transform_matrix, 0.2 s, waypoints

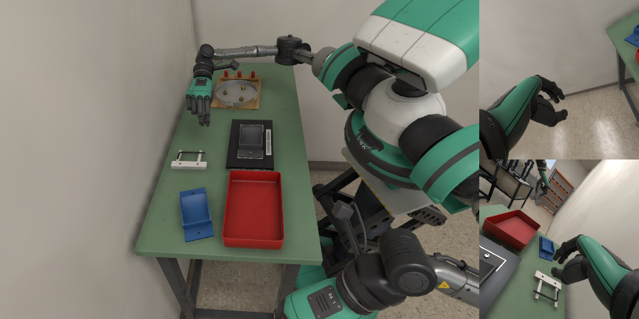R 502 -286 151, 14 39 -91, 30 86 41, 13, tips 15 33 124, 24 61 125, 6 61 126, -10 40 66, -21 39 60. L 464 332 168, 0 1 -100, -100 1 0, 21, tips 15 -29 124, 24 -65 125, 6 -65 125, -10 -40 66, -22 -39 60. Base. Camera 591 440 695, -19 -68 -71, -96 28 -2
right matrix: -0.943 0.301 0.144 0.502 0.333 0.859 0.388 -0.286 -0.007 0.414 -0.910 0.151; gripper: 0.013; thumb: 0.015 0.033 0.124; index: 0.024 0.061 0.125; middle: 0.006 0.061 0.126; ring: -0.010 0.040 0.066; little: -0.021 0.039 0.060
left matrix: -0.008 -1.000 -0.002 0.464 -1.000 0.008 0.005 0.332 -0.005 0.002 -1.000 0.168; gripper: 0.021; thumb: 0.015 -0.029 0.124; index: 0.024 -0.065 0.125; middle: 0.006 -0.065 0.125; ring: -0.010 -0.040 0.066; little: -0.022 -0.039 0.060
base: 0.000 0.000 0.000

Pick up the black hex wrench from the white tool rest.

right matrix: -0.942 0.302 0.146 0.502 0.336 0.858 0.388 -0.286 -0.008 0.415 -0.910 0.151; index: 0.024 0.061 0.126; middle: 0.007 0.061 0.126
left matrix: 0.000 -1.000 0.000 0.464 -1.000 0.000 0.000 0.332 0.000 0.000 -1.000 0.169; index: 0.024 -0.064 0.125
